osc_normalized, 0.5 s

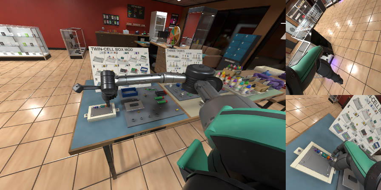R 534 -192 42, 4 -1 -100, 94 -35 4, 5, tips 15 32 124, 16 61 125, 6 43 73, -10 41 65, -22 39 59. L 477 359 298, 0 0 -100, -85 -53 0, 96, tips 15 12 123, 21 -106 124, 4 -106 125, -13 -107 122, -28 -104 102. Base. Head -40 30. Camera 130 -59 401, 59 -56 -58, -64 -76 9

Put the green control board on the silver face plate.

[-0.005, -0.162, 0.147, 0.000, 0.002, -0.013, 0.81, -0.001, -0.021, 0.000, -0.005, 0.019, 0.000, 0.000, 0.000, 0.000, 0.000, -0.006, 0.001, 0.000, 0.000, 0.000, 0.000, 0.000, 0.000, 0.000, 0.000, 0.000, -1.00, 0.000, 0.000, 0.000, 0.000, 0.000, 0.000, 0.000, 0.000, 0.000, 0.000, 0.000, 0.000, 0.000, 0.000, 0.000, 0.000, 0.000, 0.000, 0.000, 0.000]
